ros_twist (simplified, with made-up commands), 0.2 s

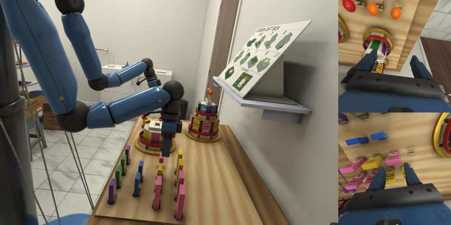R 486 -148 137, 0 0 -100, 20 98 0, 51. L 525 434 165, 39 -9 -91, 24 97 0, 92. Base. Camera 339 -821 523, 20 92 -33, 98 -17 11

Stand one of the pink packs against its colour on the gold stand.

right_twist: {linear: {x: 0.003, y: 0.003, z: -0.026}, angular: {x: 0.00, y: 0.00, z: 0.00}}
right_gripper: {position: 0.051}
left_twist: {linear: {x: 0.000, y: 0.000, z: 0.000}, angular: {x: 0.00, y: 0.00, z: 0.00}}
left_gripper: {position: 0.092}
cmd_vel: {linear: {x: 0.000, y: 0.000}, angular: {z: 0.00}}
